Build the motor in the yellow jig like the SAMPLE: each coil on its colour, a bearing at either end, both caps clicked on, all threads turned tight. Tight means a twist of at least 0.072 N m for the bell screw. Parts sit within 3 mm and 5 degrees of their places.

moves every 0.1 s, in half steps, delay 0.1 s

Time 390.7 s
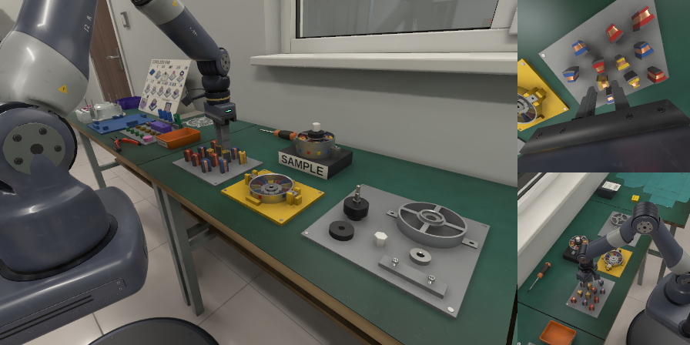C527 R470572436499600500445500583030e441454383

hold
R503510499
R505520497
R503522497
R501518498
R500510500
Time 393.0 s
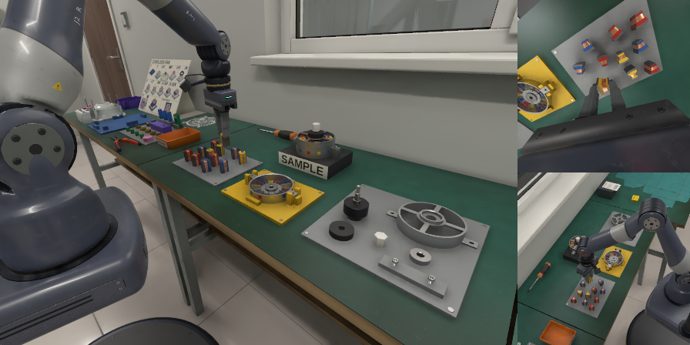C527 R472562434499600500447499585023e439449377

R559498397500530500500
R566506385500534500500
R566510385498534499500
R568512384498536499500
R567512385500534500500
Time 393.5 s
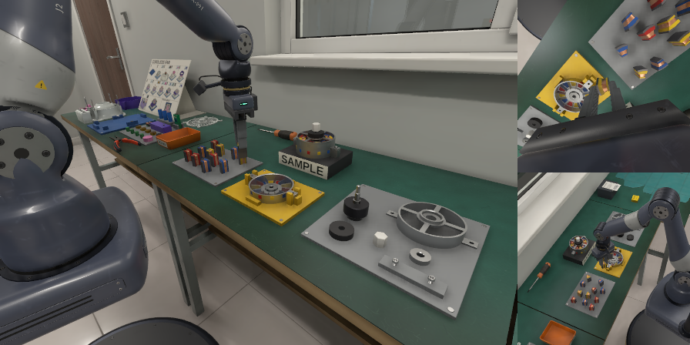C527 R487562407498600501472499596023e444445363

R562512396500530500500
R554512408498526499500
R539508433498520499500
R521504461498512499500
R510502482
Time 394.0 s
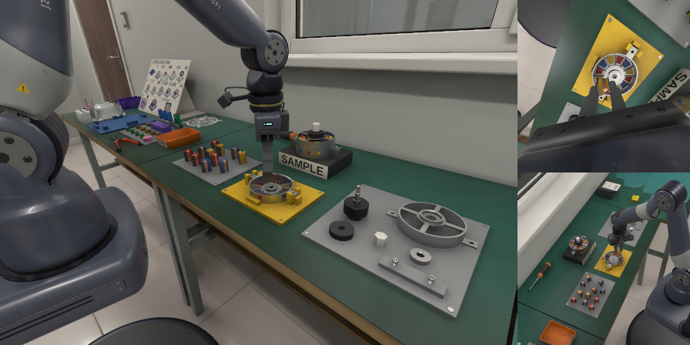C527 R502565380498600501499499600023e451445353

hold
hold
R500498500
hold
R500506500500502500500
R500516500
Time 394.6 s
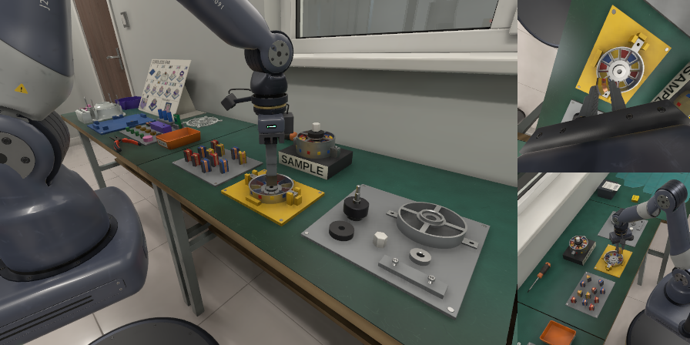C527 R503566379498600501501499600023e452445353

R500524500
R498528499
R498530499
R498528499
R500520500
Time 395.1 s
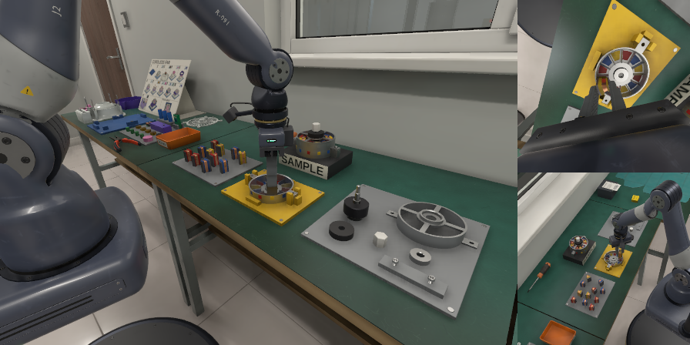C527 R503573379498600500501500600023e456448355

R500514500
hold
R501500498501500498500
hold
hold
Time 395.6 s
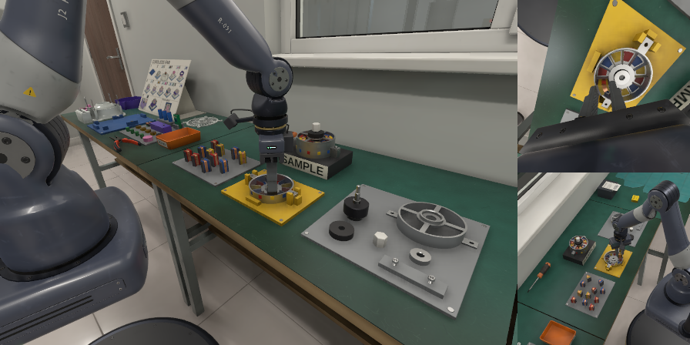C527 R503576379499600501501499600023e458449356

R501500498500500500510
R500500500500500500507
hold
hold
R499496497
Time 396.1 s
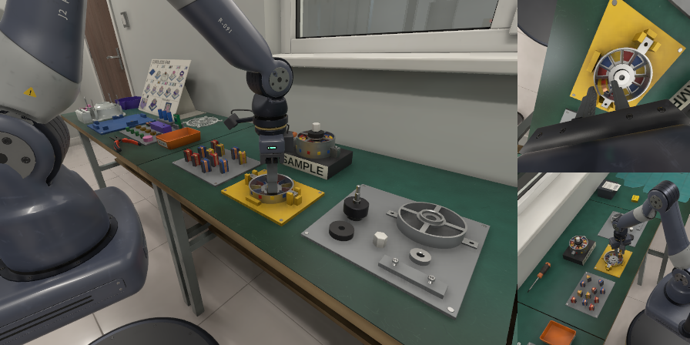C527 R503576379499600501501499600030e458449357

R499480497
R498464499
R491454510500504500500
R480456521500512500500
R465474543500522500500
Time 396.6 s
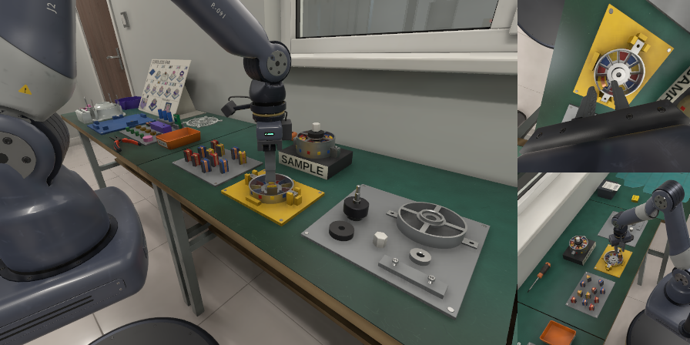C527 R501567382499600501505499600030e451445355

R450492563500530500500
R435498582500540500500
R424498595500546500500
R419502599502550501500
R418506601502550501500
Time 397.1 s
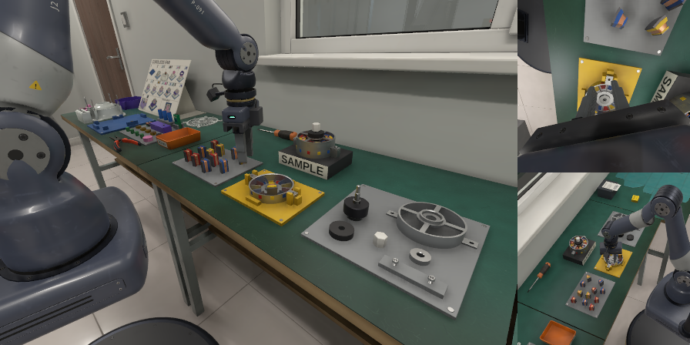C527 R486566401499600500537500593030e445445361

R418512601502550501500
R421516598501550503500
R431520589501544503500
R441520575502538501500
R460516552502526501500
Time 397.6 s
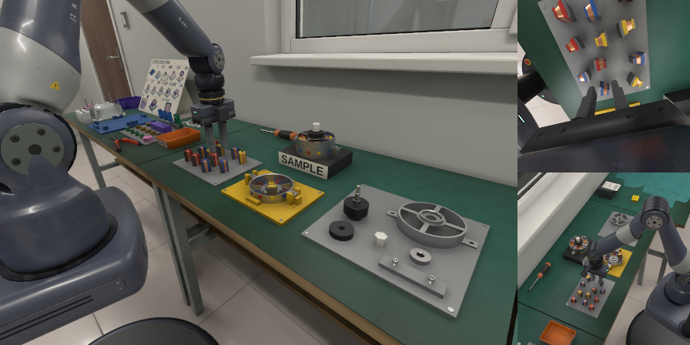C527 R466570427499600500573501568030e439449375

R473510531502516501500
R489504513
R497500503500502500500
hold
hold
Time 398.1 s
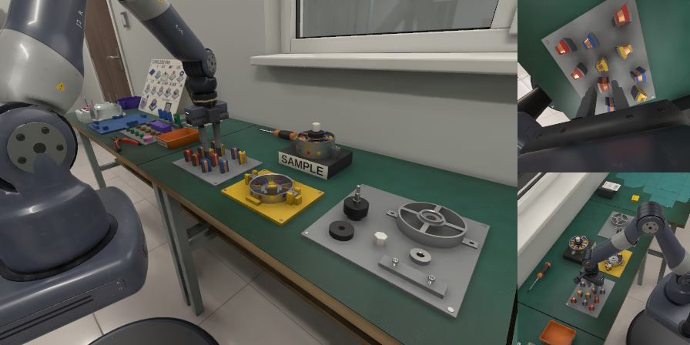C527 R462572433499600500580501560030e437451381

hold
hold
hold
R501500496
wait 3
R500510500
R500520500500502500500
